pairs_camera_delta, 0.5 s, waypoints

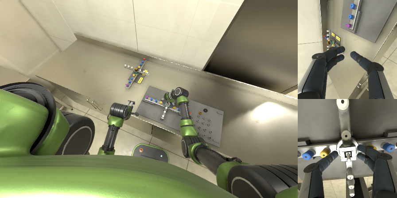R 165 45 959, 3 48 88, 92 33 -21, 47, tips 0 -32 146, 12 32 147, -12 32 147. L -125 48 803, 19 -35 92, -16 91 38, 13, tips 0 16 145, 12 -14 146, -12 -14 146. Base. Camera 941, 0 -47 -88

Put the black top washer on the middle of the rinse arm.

R: position x=+0 y=-9 z=-16 grip=+3 thumb thumb_x=+0 thumb_y=-2 thumb_z=+0 index index_x=+0 index_y=+1 index_z=+0 middle middle_x=+0 middle_y=+1 middle_z=+0 | L: position x=+0 y=+0 z=+0 grip=+1 thumb thumb_x=+0 thumb_y=+0 thumb_z=+0 index index_x=+0 index_y=+0 index_z=+0 middle middle_x=+0 middle_y=+0 middle_z=+0 | base forward=+0 left=+0 turn_left=+0.0
